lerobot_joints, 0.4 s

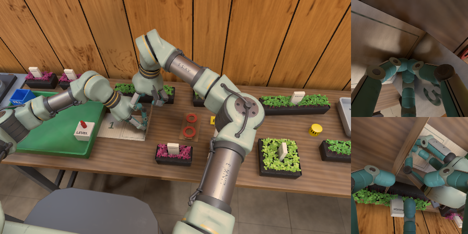R joints 88 19 -77 82 -123 109 117, 551 -20 129, 0 24 -97, -2 97 24, 42, tips 0 -29 133, 25 15 132, -25 14 133. L joints 67 25 -70 91 -119 84 6, 531 -5 21, 2 -55 -83, 88 -39 28, 0, tips 0 3 145, 5 -5 147, -5 -6 146. Torso joints 302. Base. Camera 68 -235 759, 56 13 -82, 16 -99 -5
{"right_j1.pos": 88.3, "right_j2.pos": 18.8, "right_j3.pos": -76.7, "right_j4.pos": 82.2, "right_j5.pos": -122.6, "right_j6.pos": 109.4, "right_j7.pos": 117.2, "right_grip.pos": 30, "right_thumb_x.pos": 0.0, "right_thumb_y.pos": -29.5, "right_thumb_z.pos": 132.8, "right_index_x.pos": 25.3, "right_index_y.pos": 14.5, "right_index_z.pos": 132.4, "right_middle_x.pos": -24.7, "right_middle_y.pos": 14.4, "right_middle_z.pos": 132.5, "left_j1.pos": 67.3, "left_j2.pos": 25.2, "left_j3.pos": -69.6, "left_j4.pos": 90.8, "left_j5.pos": -119.0, "left_j6.pos": 83.5, "left_j7.pos": 6.3, "left_grip.pos": 0, "left_thumb_x.pos": 0.0, "left_thumb_y.pos": 3.2, "left_thumb_z.pos": 144.9, "left_index_x.pos": 4.9, "left_index_y.pos": -5.3, "left_index_z.pos": 147.3, "left_middle_x.pos": -5.2, "left_middle_y.pos": -5.5, "left_middle_z.pos": 146.1, "t1.pos": 301.6, "forward.pos": 0.0, "left.pos": 0.0, "turn_left.pos": 0.0}

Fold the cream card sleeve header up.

{"right_j1.pos": 87.9, "right_j2.pos": 20.2, "right_j3.pos": -76.6, "right_j4.pos": 82.9, "right_j5.pos": -122.3, "right_j6.pos": 109.1, "right_j7.pos": 116.4, "right_grip.pos": 30, "right_thumb_x.pos": 0.0, "right_thumb_y.pos": -29.0, "right_thumb_z.pos": 133.9, "right_index_x.pos": 25.5, "right_index_y.pos": 14.8, "right_index_z.pos": 132.5, "right_middle_x.pos": -25.3, "right_middle_y.pos": 14.7, "right_middle_z.pos": 132.5, "left_j1.pos": 67.2, "left_j2.pos": 22.9, "left_j3.pos": -69.9, "left_j4.pos": 90.0, "left_j5.pos": -119.5, "left_j6.pos": 82.7, "left_j7.pos": 7.4, "left_grip.pos": 19, "left_thumb_x.pos": 0.0, "left_thumb_y.pos": -14.9, "left_thumb_z.pos": 133.1, "left_index_x.pos": -22.5, "left_index_y.pos": 12.1, "left_index_z.pos": 124.2, "left_middle_x.pos": 20.5, "left_middle_y.pos": 11.8, "left_middle_z.pos": 124.9, "t1.pos": 301.4, "forward.pos": 0.0, "left.pos": -0.1, "turn_left.pos": -0.1}
